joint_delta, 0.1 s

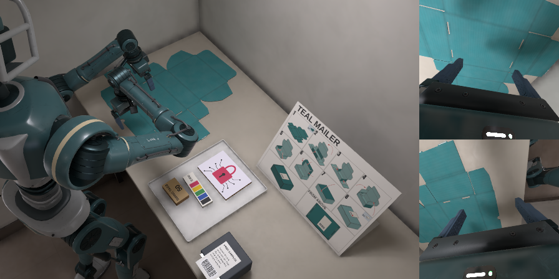R joints 56 18 -75 106 56 -103 7, 379 -22 131, 6 -4 -100, -96 28 -7, 110. L joints 41 0 -28 78 17 -107 12, 544 74 135, 14 -4 -99, 30 95 0, 110. Torso joints 478. Base. Camera -203 -770 1234, 48 34 -81, 56 -83 -2

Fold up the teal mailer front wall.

R499503500504499500501500 L500499498503498498502500 B511508508
